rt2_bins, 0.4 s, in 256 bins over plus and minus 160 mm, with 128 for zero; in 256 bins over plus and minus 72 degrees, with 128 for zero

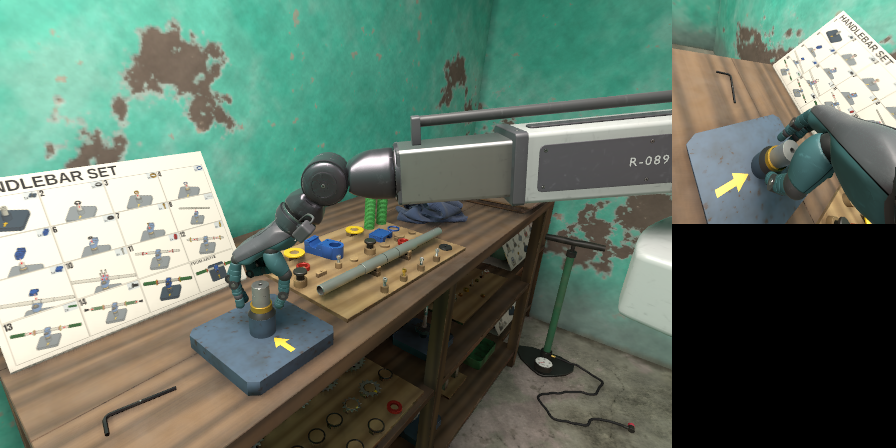R 479 565 87, -4 0 -100, 67 74 -3, 47, tips 14 15 122, 24 77 123, 6 77 123, -8 29 72, -17 30 63. Base. Camera -53 769 433, 78 -51 -36, -55 -84 2

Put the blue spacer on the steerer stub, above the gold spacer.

0 127 128 135 128 128 128 129 128 129 128 128 129 128 128 128 128 127 129 131 128 128 129 128 128 128
